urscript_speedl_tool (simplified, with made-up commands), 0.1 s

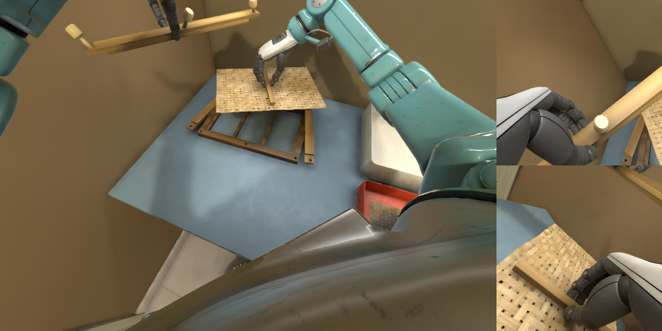R 61 345 533, -7 100 0, -100 -7 0, 9, tips 15 33 125, 24 56 125, 7 58 126. L -156 164 436, 2 100 8, 55 5 -83, 24, tips 15 -27 124, 24 -65 125, 7 -65 125. Base. Head -26 57. Camera 513, 0 84 54, 100 0 0

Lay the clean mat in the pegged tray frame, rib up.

right: speedl(in_tool([0.000, 0.000, 0.000, 0.00, 0.00, 0.00]), a=5)
right: rq_move(255)
right: set_thumb([0.000, 0.000, 0.000])
right: set_index([0.000, 0.000, 0.000])
right: set_middle([0.000, 0.000, 0.000])
left: speedl(in_tool([0.000, 0.000, 0.000, 0.00, 0.00, 0.00]), a=5)
left: rq_move(231)
left: set_thumb([0.000, 0.000, 0.000])
left: set_index([0.000, 0.000, 0.000])
left: set_middle([0.000, 0.000, 0.000])
set_base([-0.007, -0.008, 0.00])
set_head([0.00, 0.00])
